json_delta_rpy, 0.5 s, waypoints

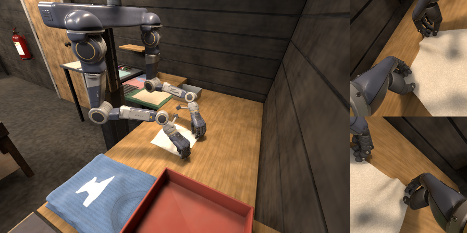R 458 -70 817, 5 0 -100, 100 -2 5, 11, tips 15 35 123, 21 60 125, 4 61 125, -13 56 122, -28 58 110. L 460 113 818, 3 -2 -100, -79 62 -3, 28, tips 15 -25 125, 21 -68 126, 4 -68 125, -13 -69 121, -28 -71 110. Base. Camera 674 -651 1469, -36 75 -55, 89 46 5

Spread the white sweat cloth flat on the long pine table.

{"right": {"position": {"x": 0.1, "y": -0.3, "z": -1.6}, "rotation": {"roll": 0.0, "pitch": 0.1, "yaw": 0.0}, "grip": 0.13, "thumb": {"thumb_x": 0.0, "thumb_y": -1.3, "thumb_z": 0.4}, "index": {"index_x": 0.0, "index_y": 0.1, "index_z": 0.2}, "ring": {"ring_x": 0.0, "ring_y": -0.1, "ring_z": 0.0}, "little": {"little_x": 0.1, "little_y": 0.8, "little_z": 0.0}}, "left": {"position": {"x": -1.5, "y": 19.7, "z": -1.6}, "rotation": {"roll": 0.1, "pitch": -0.1, "yaw": -2.8}, "thumb": {"thumb_x": -0.6, "thumb_y": 0.7, "thumb_z": 0.1}, "index": {"index_x": 0.0, "index_y": -0.6, "index_z": 0.0}, "middle": {"middle_x": 0.0, "middle_y": -0.5, "middle_z": 0.0}, "ring": {"ring_x": 0.0, "ring_y": -0.4, "ring_z": 0.0}, "little": {"little_x": 0.1, "little_y": 0.7, "little_z": 0.0}}, "base": {"forward": 0.0, "left": -0.1, "turn_left": 0.0}}
